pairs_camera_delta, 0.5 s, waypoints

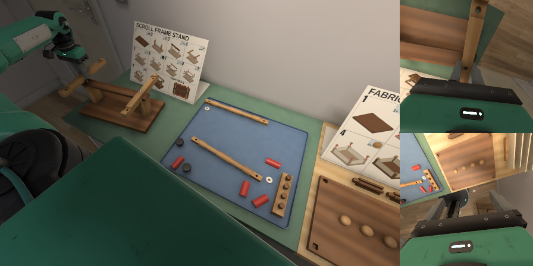R 501 109 248, 0 60 80, 80 48 -36, 110. L -509 -256 793, 0 60 80, -95 -26 20, 23. Base. Head 37 53. Camera 651, 0 -60 -80

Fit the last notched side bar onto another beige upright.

R: position x=+0 y=+0 z=+0 rotation rx=+0.1 ry=+0.0 rz=+0.0 | L: position x=+0 y=+14 z=+18 grip=-23 | base forward=+0 left=+0 turn_left=+0.0 | head pan=-0.1 tilt=+0.0
